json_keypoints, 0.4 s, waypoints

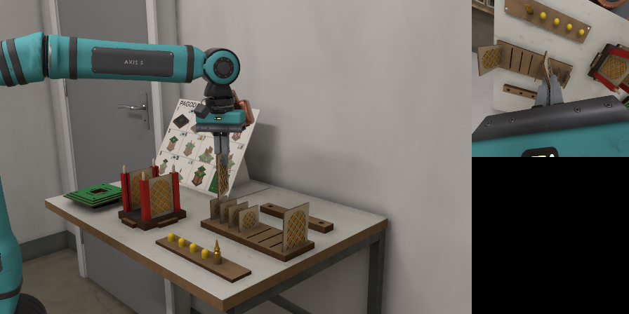R 561 -122 201, 0 0 -100, -71 70 -1, 3. Camera 22 -1142 502, 48 84 -25, 87 -50 -2
{"arm": {"points": [560.2, -121.1, 321.4, 568.8, -129.7, 201.4, 552.4, -113.5, 201.3]}}

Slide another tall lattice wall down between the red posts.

{"arm": {"points": [477.3, -0.5, 362.0, 487.1, -2.3, 242.0, 467.6, 2.3, 242.0]}}
